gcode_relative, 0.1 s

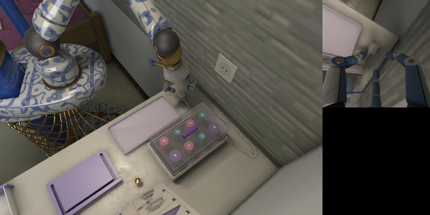R 531 -132 102, 25 13 -96, 86 43 28, 54, tips 0 -35 147, 30 17 146, -30 17 147. Base. Camera 397 -617 749, 6 52 -85, 99 -13 0

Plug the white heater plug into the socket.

G91 G1 X-0.3 Y-0.2 Z-4.0 A0.0 B0.0 C0.0 S53.3
